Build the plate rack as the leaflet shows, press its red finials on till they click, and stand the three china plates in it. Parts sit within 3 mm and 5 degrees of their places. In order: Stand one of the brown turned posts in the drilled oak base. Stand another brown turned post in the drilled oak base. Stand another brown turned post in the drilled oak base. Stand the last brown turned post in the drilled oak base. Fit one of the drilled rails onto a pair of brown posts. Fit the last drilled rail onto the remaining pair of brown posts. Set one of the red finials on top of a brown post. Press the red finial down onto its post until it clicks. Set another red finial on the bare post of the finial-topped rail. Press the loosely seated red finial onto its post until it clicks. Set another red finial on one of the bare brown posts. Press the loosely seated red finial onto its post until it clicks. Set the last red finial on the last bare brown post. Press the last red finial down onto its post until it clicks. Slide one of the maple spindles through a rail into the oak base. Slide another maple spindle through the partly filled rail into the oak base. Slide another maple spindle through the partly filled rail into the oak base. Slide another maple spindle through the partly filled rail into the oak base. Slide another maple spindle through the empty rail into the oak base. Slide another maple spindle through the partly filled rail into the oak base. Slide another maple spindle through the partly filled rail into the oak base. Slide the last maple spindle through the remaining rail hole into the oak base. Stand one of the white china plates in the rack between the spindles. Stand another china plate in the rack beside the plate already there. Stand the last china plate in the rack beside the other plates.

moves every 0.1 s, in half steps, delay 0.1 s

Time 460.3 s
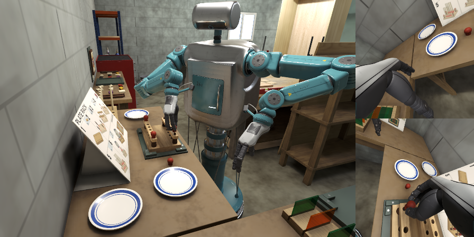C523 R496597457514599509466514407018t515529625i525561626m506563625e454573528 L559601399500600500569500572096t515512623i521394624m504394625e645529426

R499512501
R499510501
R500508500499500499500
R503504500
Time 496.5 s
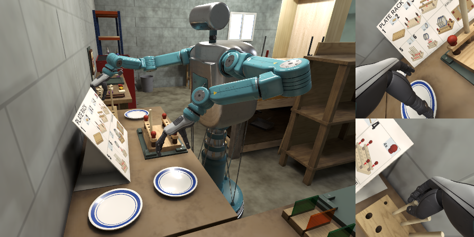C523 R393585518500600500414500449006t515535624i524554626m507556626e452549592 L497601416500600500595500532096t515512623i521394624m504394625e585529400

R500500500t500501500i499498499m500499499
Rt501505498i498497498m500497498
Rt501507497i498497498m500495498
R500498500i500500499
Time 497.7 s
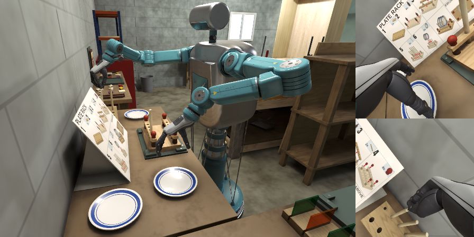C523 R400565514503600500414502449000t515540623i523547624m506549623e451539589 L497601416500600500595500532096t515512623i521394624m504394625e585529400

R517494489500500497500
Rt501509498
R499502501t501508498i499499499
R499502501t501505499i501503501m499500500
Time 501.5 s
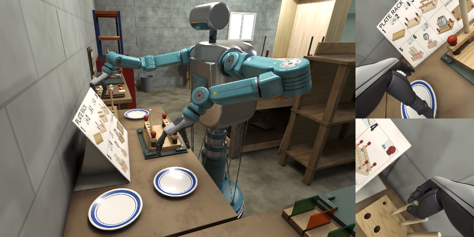C523 R393581519500600500414500449005t515535624i524554625m507554625e452546591 L497601416500600500595500532096t515512623i521394624m504394625e585529400

R511430492500500497500e494458494
R530438482500500494500e494464489
R551452466499500493500e497478483
R569468454500500492500t501506498e499486476
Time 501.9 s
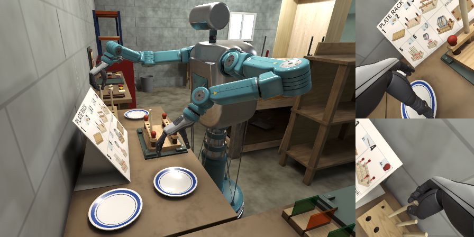C523 R397567516502600500414502449005t515535624i523554625m507554625e451539589 L497602416500600500595500532096t515512623i521394624m504394625e585529400

R579478446500500489500
R582488446500500489500t501507498i499496499
R584490445499500487500i499496498
R582492444499500487500t500508498i499495498m499496498
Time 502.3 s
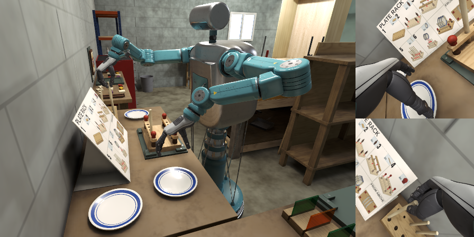C523 R415563504510600499414508449004t516535624i523554626m507554625e451538582 L497602416500600500595500532096t515512623i521394624m504394625e585529400

R582492444500500486500
R584492445500498486500
R584492445499498487500
R581492445499500487500e509482455
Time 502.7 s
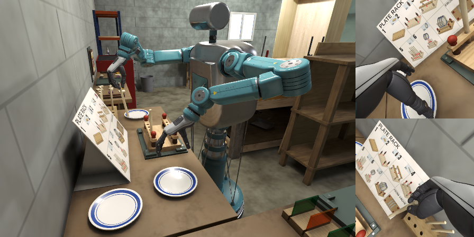C523 R433561492520598499416516448003t515536624i524554625m506554625e452538571 L497602416500600500595500532096t515512623i521394624m504394625e585529400

R582494444499500487500e509468458
R584498445500500489500
R578510451499500490500
R565524458500500492500
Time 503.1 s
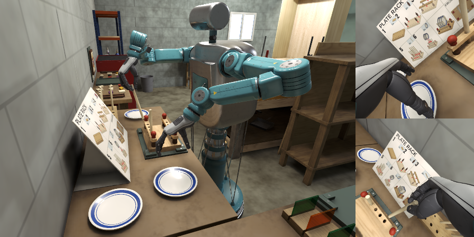C523 R451560480528596499417523448003t515536624i524554625m506554625e455534561 L497601416500600500595500532096t515512623i521394624m504394625e585529400

R544532470500500494500
R520534486499500496500
R507524496
R500512500
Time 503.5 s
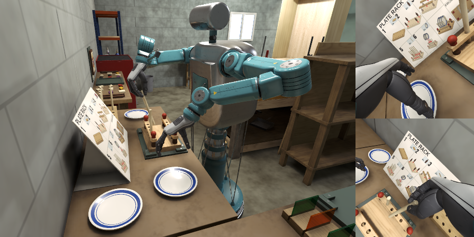C523 R460567475532595498418526448003t515536624i524554625m506554625e456538558 L497601416500600500595500532096t515512623i521394624m504394625e585529400

hold
hold
R480502483
R466506469499500499500
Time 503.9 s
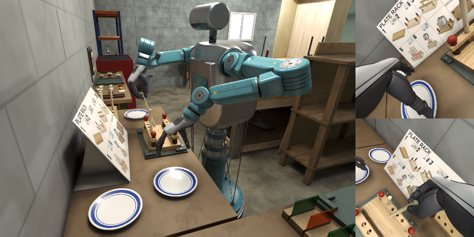C523 R459567474532595498418526448003t515536624i524554625m506554625e457538557 L497601416500600500595500532096t515512623i521394624m504394625e585529400

R476508476
R492506491
R497504500
R499504501
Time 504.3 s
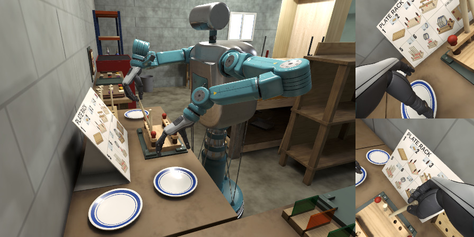C523 R455569470532595498419526448003t515536624i524554625m506554625e458538555 L497601416500600500595500532096t515512623i521394624m504394625e585529400

R497504500
R494502500
R492502500
R494500500499500501500
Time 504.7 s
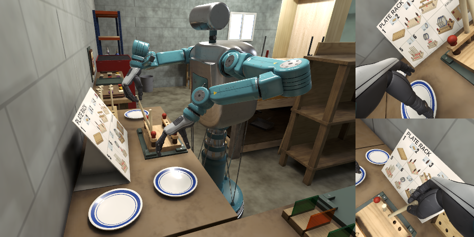C523 R454569470532595498419526448003t515536624i524554625m506554625e458539555 L497601416500600500595500532096t515512623i521394624m504394625e585529400

R514496500499500513500
R533494499501500524500
R542492497503500528500e501472496
R545494497501500527500e503458492
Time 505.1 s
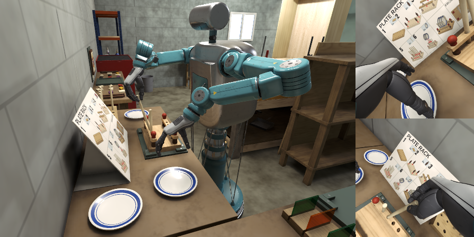C523 R457569470521598498416517448003t515536624i524554625m506554625e458536554 L497601416500600500595500532096t515512623i521394624m504394625e585529400

R542498497500500525500e504456490
R537500500501500521500e506460489
R520500500e504476493
R506500500
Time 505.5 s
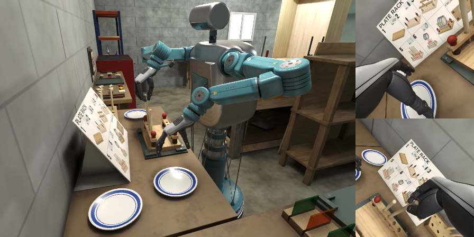C523 R465568470504600498414502448003t515536624i524554625m506554625e459528552 L497602416500600500595500532096t515512623i521394624m504394625e585529400

R500500500500500500500t499508498m500497499
hold
R501500499
R504502499500500503500
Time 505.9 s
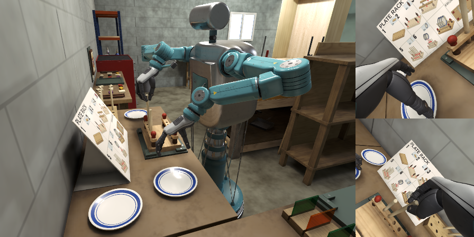C523 R465568470503600498414502448003t514536624i524554625m506555625e459528552 L497601416500600500595500532096t515512623i521394624m504394625e585529400

R508504500e503490494
R511506500501500504500e503484497
R507508499e503490497
R503510500e501494499
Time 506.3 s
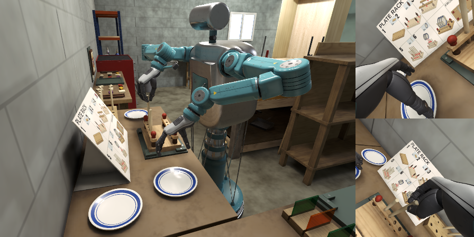C523 R467569470501600499414500448003t514536624i524554625m506555625e460526551 L497601416500600500595500532096t515512623i521394624m504394625e585529400

R500512500e500498500
R500512500e500498500
R500512500e499504501
R500510500
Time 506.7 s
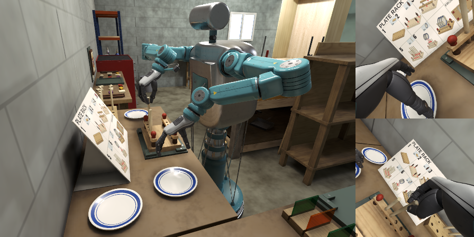C523 R467572470501600499414500448003t514536624i524554625m506555625e460526551 L497602416500600500595500532096t515512623i521394624m504394625e585529400

R500512500
R500512500
R500512500
R497510500
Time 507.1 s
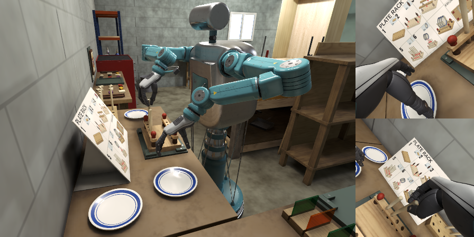C523 R467575470501600499414500448003t514536624i524554625m506555625e459528551 L497601416500600500595500532096t515512623i521394624m504394625e585529400

R497510500
R500512500
R503512500
R501512499
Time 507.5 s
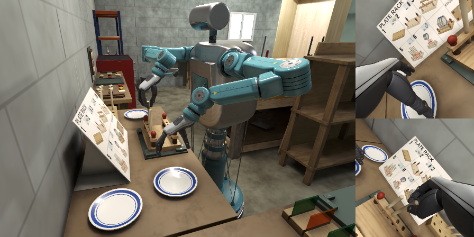C523 R467577470501600499414500448003t514536624i524554625m506555625e459529551 L497601416500600500595500532096t515512623i521394624m504394625e585529400

R500512500
R500510500t501507497m500496498
R500510500e500516500
R500512500
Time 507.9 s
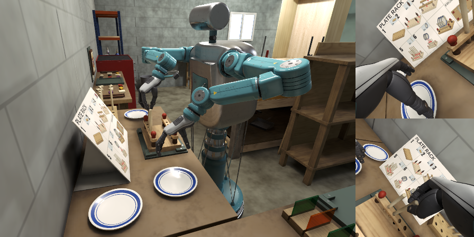C523 R467579470501600499414500448003t515536624i524554625m506555625e459531551 L497601416500600500595500532096t515512623i521394624m504394625e585529400

R500512500
R500512500
R500512500
R500512500
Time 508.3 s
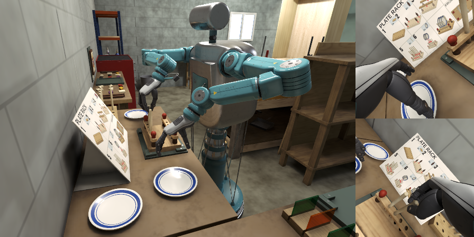C523 R467582470501600499414500448003t515536623i524554625m506554625e459533551 L497601416500600500595500532096t515512623i521394624m504394625e585529400

R500510500
hold
hold
Rt500505499i499498499m500498499
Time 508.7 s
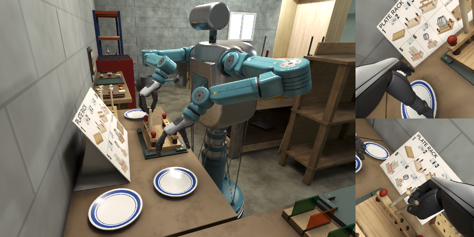C523 R467583470501600499414500448005t515535624i524554625m506555625e459534551 L497601416500600500595500532096t515512623i521394624m504394625e585529400

Rt500501500i500499500m500499500
Rt500499500i500501500m500501500
Rt500499500i500502500m500502500
Rt500498500i500502500m500503500
Rt500498500i500503500m500503500
Rt500494500i500508500m500508500
Rt501495500i500508500
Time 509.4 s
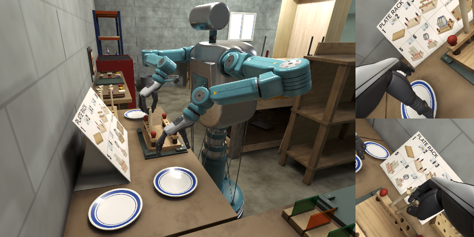C523 R467584470501600499414500448010t514532624i524557625m506558625e459534551 L497601416500600500595500532096t515512623i521394624m504394625e585529400

Rt501498500
hold
R500490500
R500468500m501501500
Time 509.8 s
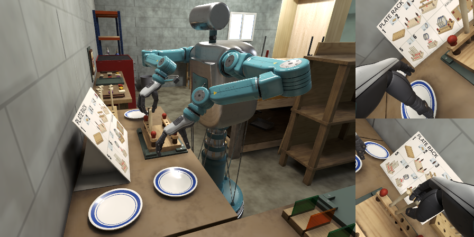C523 R467583470501600499414500448020t515529624i524564625m506564625e459534551 L497601416500600500595500532096t515512623i521394624m504394625e585529400

R496448504t500498500i500502500m501502500
R487440510e494462514
R473444521e489454528
R449458539e480466548
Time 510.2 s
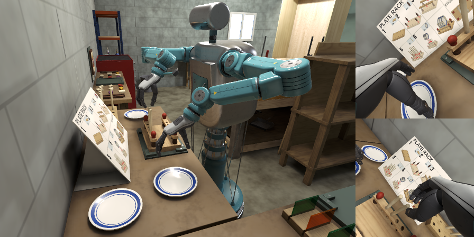C523 R465572471501600499414500448024t515528624i524566625m507566625e458526554 L497601416500600500595500532096t515512623i521394624m504394625e585529400

R431474555
R421488562
R416496563
R416500563
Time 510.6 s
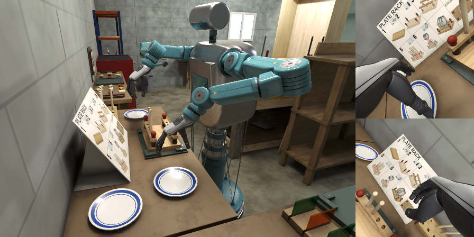C523 R450567483501600499414500448024t515527624i524566625m507566625e452525570 L497601416500600500595500532096t515512623i521394624m504394625e585529400

R418502565e487502572
R418502565
R416500563
R418500562501502501500
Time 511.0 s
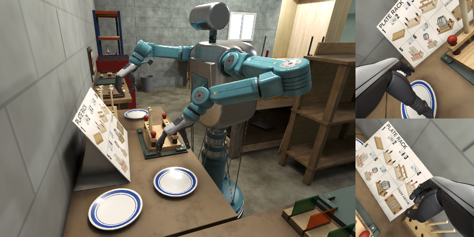C523 R432568497501600499414500448024t515527624i524566625m507566625e450527585 L497601416500600500595500532096t515512623i521394624m504394625e585529400

R419500563
R418500565
R416502563e504502547
R416502563e504500538
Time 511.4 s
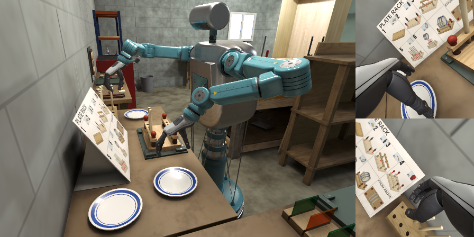C523 R414568511500600499414500449024t515527624i524566625m507566625e451528596 L497601416500600500595500532096t515512623i521394624m504394625e585529400

R416502563e506504534
R419508563
R426520559501500501500
R440536545
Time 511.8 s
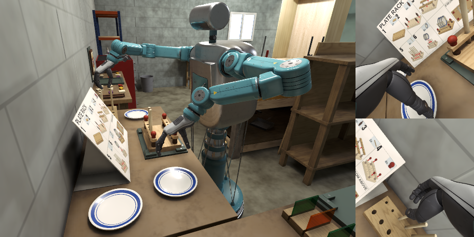C523 R396569525500600500414500449024t515527624i524566625m507566625e452530602 L497601416500600500595500532096t515512623i521394624m504394625e585529400

R457548531
R479554516
R496552504
R501546499
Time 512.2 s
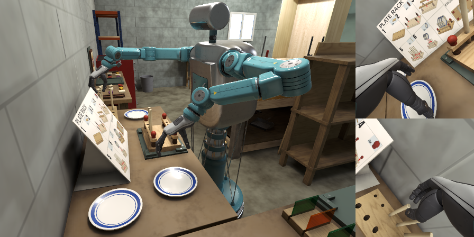C523 R389579530500600500414500449024t515527624i524566625m507566625e452535602 L497601416500600500595500532096t515512623i521394624m504394625e585529400

R501532499
R501516499
hold
R500500500
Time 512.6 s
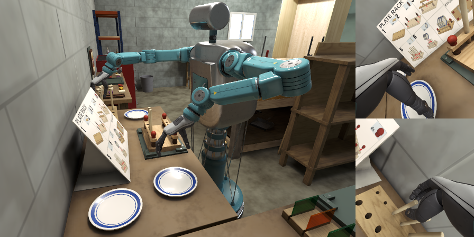C523 R389585530500600500414500449024t515527624i524566625m507566625e452537603 L497601416500600500595500532096t515512623i521394624m504394625e585529400

hold
Rt500503500i500496500m500496500
hold
Ri500496500m500496500
Rt500503500i500496500m500496500
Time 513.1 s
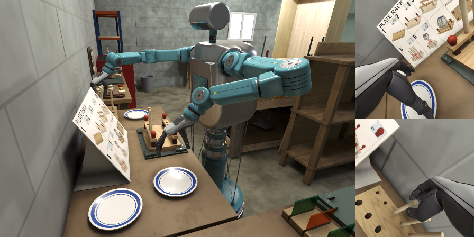C523 R389585530500600500414500449018t515530624i524562625m507562625e452538603 L497601416500600500595500532096t515512623i521394624m504394625e585529400

Ri500496500m500496500
Rt500502500i500495500m500495500
Rt500503501i500495500m500495500
Ri500495500m500495500
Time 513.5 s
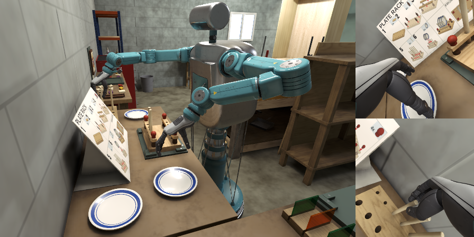C523 R389585530500600500414500449009t515533624i524557625m507557625e452537603 L497601416500600500595500532096t515512623i521394624m504394625e585529400

Rt500504500i500495500m500495500
Rt500506500i500495500m499500500
Rt500504499i499499499m499499499
Rt500507497i499498498m499496497
